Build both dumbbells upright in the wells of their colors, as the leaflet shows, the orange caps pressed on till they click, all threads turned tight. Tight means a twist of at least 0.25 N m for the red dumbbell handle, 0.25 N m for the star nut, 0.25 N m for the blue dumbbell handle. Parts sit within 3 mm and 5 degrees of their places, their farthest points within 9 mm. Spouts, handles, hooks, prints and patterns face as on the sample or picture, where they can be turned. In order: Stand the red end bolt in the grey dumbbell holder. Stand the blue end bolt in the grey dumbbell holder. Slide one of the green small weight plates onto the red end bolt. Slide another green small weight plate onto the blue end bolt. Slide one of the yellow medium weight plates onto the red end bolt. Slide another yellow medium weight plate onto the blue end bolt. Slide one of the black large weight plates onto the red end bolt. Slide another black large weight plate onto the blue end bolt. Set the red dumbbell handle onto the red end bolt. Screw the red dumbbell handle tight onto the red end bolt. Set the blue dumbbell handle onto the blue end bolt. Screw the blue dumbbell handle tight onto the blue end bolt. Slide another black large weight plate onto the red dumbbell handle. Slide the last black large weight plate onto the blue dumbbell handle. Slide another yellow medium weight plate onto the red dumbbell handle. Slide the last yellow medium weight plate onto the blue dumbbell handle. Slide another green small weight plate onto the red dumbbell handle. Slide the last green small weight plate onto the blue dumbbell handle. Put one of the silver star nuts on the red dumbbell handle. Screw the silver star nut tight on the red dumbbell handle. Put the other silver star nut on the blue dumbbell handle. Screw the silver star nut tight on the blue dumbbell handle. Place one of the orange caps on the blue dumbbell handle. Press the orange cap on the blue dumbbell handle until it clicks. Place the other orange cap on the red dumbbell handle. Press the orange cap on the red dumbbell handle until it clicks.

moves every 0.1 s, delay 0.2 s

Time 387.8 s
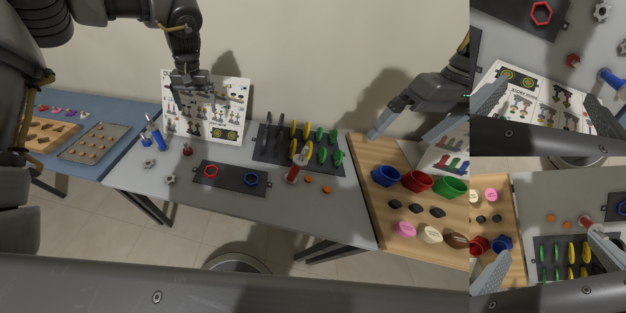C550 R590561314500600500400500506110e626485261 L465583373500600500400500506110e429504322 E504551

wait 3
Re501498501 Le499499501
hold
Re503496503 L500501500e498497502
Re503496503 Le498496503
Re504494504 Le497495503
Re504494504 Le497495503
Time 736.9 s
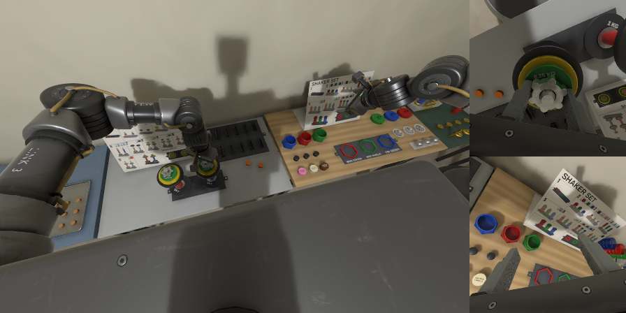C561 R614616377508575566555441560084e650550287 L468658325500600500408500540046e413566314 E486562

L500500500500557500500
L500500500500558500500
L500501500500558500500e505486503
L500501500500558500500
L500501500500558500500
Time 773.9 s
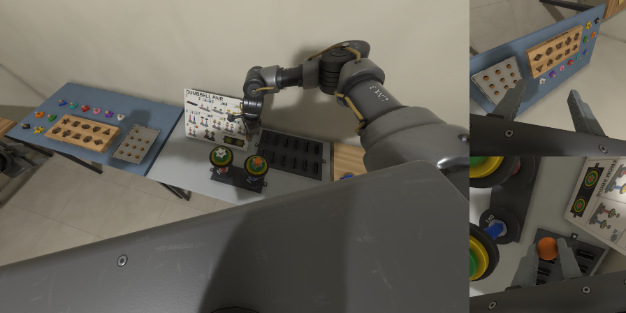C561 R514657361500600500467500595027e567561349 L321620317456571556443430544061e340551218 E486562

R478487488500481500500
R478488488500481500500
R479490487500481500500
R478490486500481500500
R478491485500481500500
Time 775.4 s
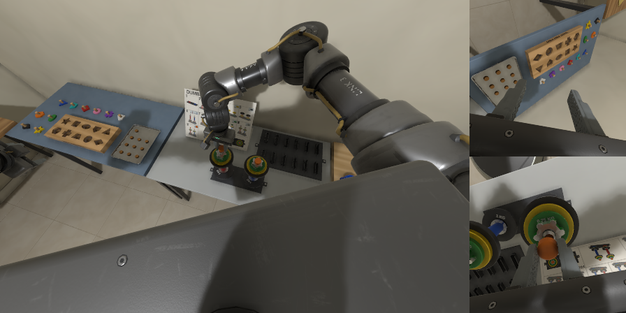C561 R484649338500600500404500528027e538554347 L321620317456571556443430544061e341551218 E486562

hold
hold
R499502500
R498504499
R499506499
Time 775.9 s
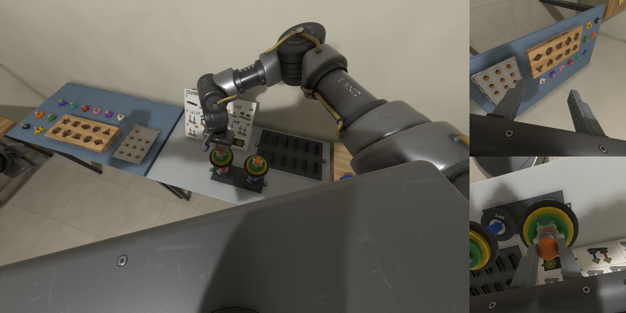C561 R483649338500600500404500528027e537554347 L321620317456571556443430544061e340551218 E486562

R500508499
R501509500
R501508500
R500505500
hold
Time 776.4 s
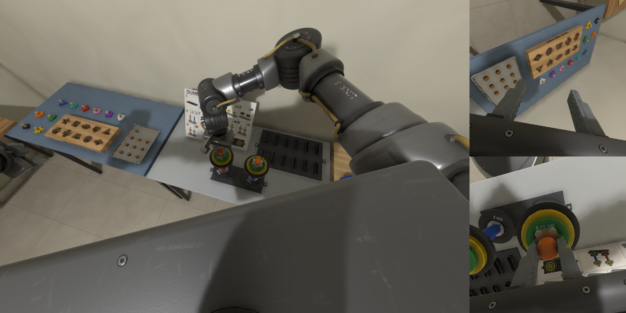C561 R483653338500600500404500528027e537557346 L321620317456571556443430544061e340551218 E486562

hold
hold
R500502500500500500514
R500500500
R500491500
R500482500499500500460
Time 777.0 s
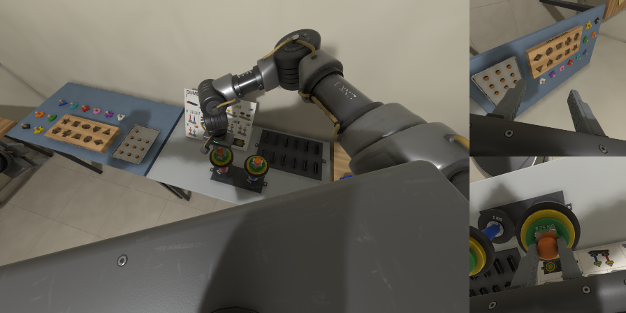C561 R483653338500600500404500528033e537557346 L321620317456571556443430544061e340551218 E486562

R501485500499500500460
R501493500500500500460
R501499500500500500471
hold
hold
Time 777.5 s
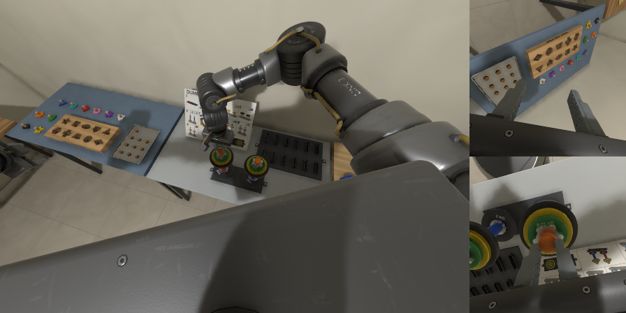C561 R483648338500600500404500528007e537554347 L321620317456571556443430544061e340551218 E486562

hold
R500504500
R500507500
R500510500
R500510500
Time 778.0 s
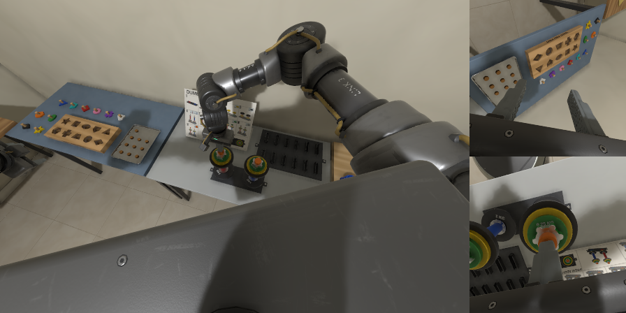C561 R483649338500600500404500528000e537554347 L321620317456571556443430544061e340551218 E486562

R501513500
R501516500
hold
hold
R501516501499500499500
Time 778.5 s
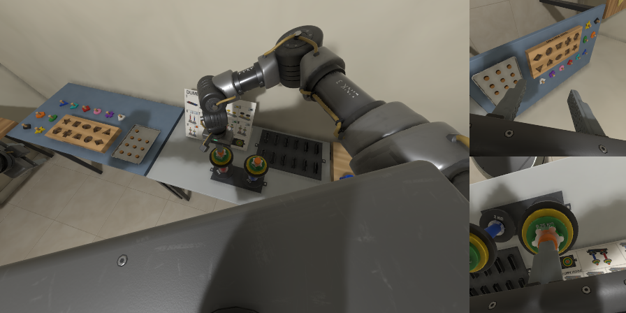C561 R483651339500600501404499528000e537555348 L321620317456570556443430543061e340551220 E486562

hold
hold
R501509500
R501503500
R501498501
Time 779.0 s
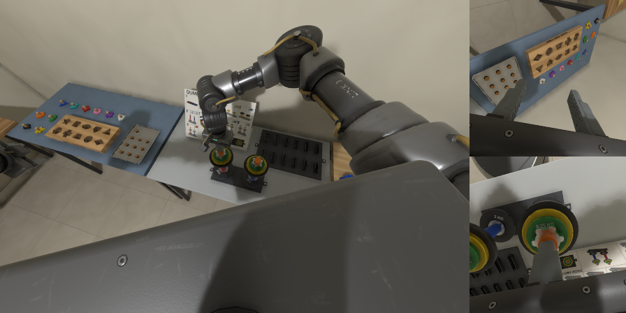C561 R483650339500600500404500528000e536555348 L321620317456570556443430543061e340551220 E486562

R501494500500500500540
R500493500
hold
hold
hold
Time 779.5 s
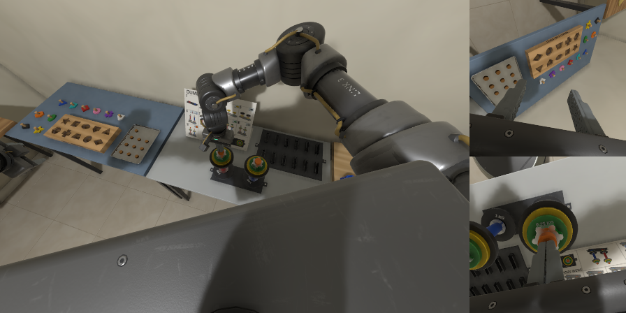C561 R483649338500600500404500528007e537554346 L321620317456571556443430544061e341550218 E486562

hold
R501502500
R501509499
R501516499
R500513500
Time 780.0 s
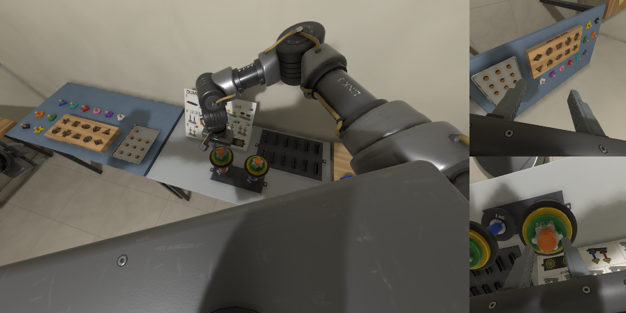C561 R483649338500600500404500528040e537554346 L321620317456571556443430544061e341551218 E486562

R500506500
hold
R500500500500500500497
R500499500500500500496
hold
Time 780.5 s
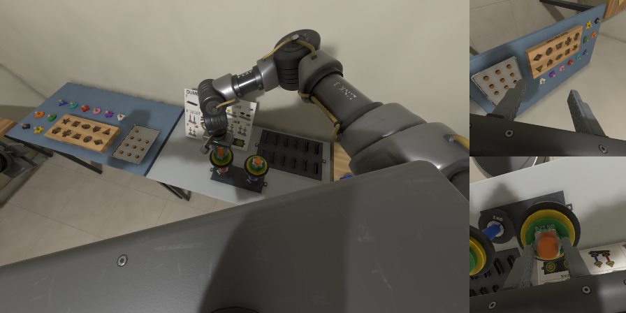C561 R483653338500600500404500528040e537557346 L321620317456571556443430544061e341551218 E486562

R501500500500500500497
hold
R501500500500500500497
R500500500
R500500500500500500497
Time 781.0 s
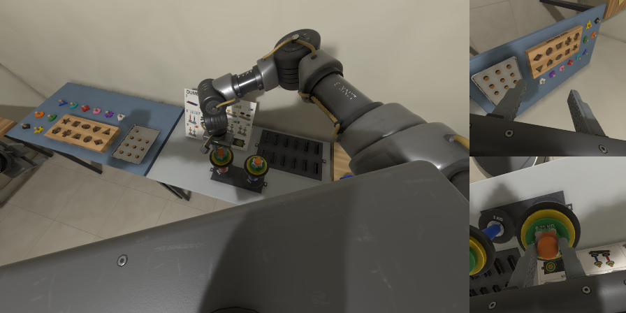C561 R483653338500600500404500528029e537557346 L321620317456571556443430544061e340551218 E486562

hold
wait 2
R500497500
R500495500
hold
R500495500
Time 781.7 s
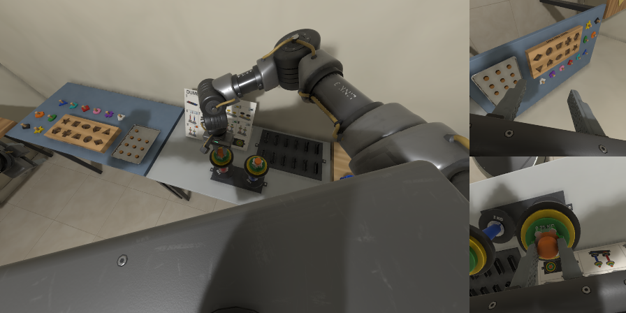C561 R483653338501600500404501527028e536557346 L321620317456571556443430544061e340551218 E486562

hold
hold
hold
R500498499500500500515
hold
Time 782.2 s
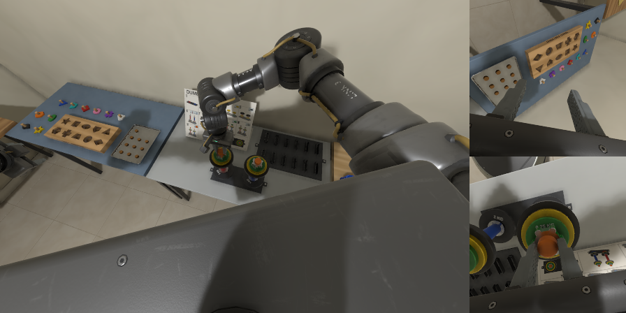C561 R483652338500600500404500528028e537556346 L321620317456571556443430544061e340551218 E486562

hold
hold
hold
hold
R504489501
R509479502
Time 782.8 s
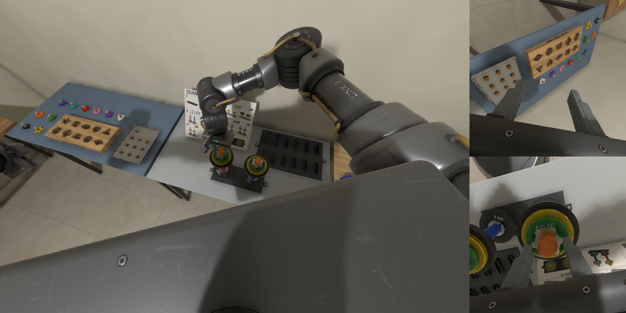C561 R483652338500600500404500528043e537556346 L321620317456571556443430544061e340551218 E486562

R523476506
R537481509e534472508
R548486512e543471507
R552490512e549481505
R553496511e553494503
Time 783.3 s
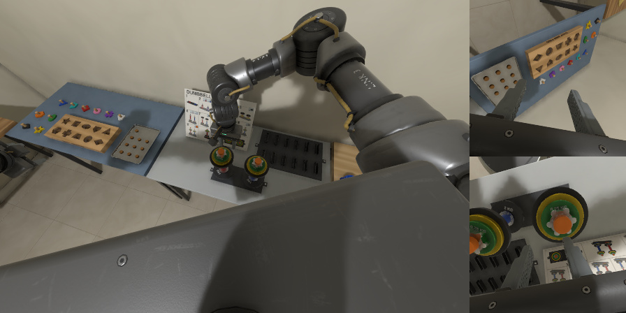C561 R496643341500600500404500527043e549545349 L321620317456571556443430544061e341551218 E486562

R549501510e547497500
R541506509e537501498
R530509506
R516507503
hold
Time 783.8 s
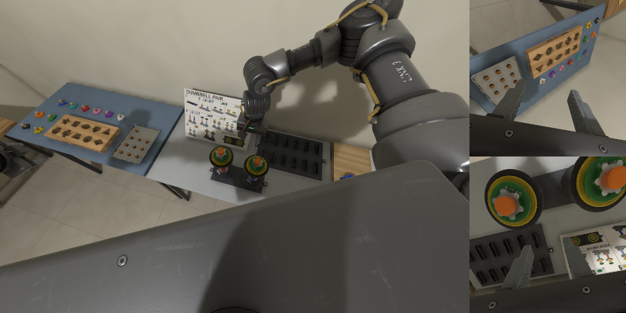C561 R517642346500600500404500528043e568542350 L321619317456571556443430544061e340550218 E486562

hold
hold
hold
hold
R501500500
